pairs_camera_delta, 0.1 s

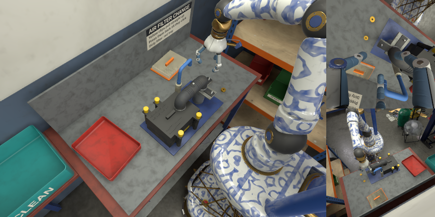R 214 -210 916, -2 53 85, -67 62 -40, 72, tips 0 -44 147, 38 22 147, -38 22 147. Base. Camera 1725, 1 -53 -85

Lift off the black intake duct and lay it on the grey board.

position x=-20 y=+32 z=-21 rotation rx=+0.0 ry=+0.5 rz=+0.8 grip=+1 thumb thumb_x=+0 thumb_y=+0 thumb_z=+0 index index_x=+0 index_y=+0 index_z=+0 middle middle_x=+0 middle_y=+0 middle_z=+0 | base forward=+0 left=+0 turn_left=+0.0
